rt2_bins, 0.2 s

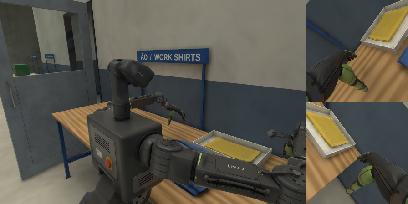R 601 -401 142, 11 0 -99, 90 43 10, 96, tips 15 -12 123, 21 106 124, 4 107 125, -13 107 121, -28 103 103. L 600 263 140, 11 -1 -99, -91 41 -11, 96, tips 15 12 123, 21 -106 124, 4 -107 126, -13 -107 122, -28 -103 103. Base. Camera -301 -581 619, 61 75 -26, 77 -64 -3

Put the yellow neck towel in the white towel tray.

1 128 128 128 128 128 128 0 128 128 128 128 128 128 128 128 128 128 128 128 128 128 128 128 128 128 128 128 128 0 128 128 128 128 128 128 128 128 128 128 128 128 128 128 128 128 128 128
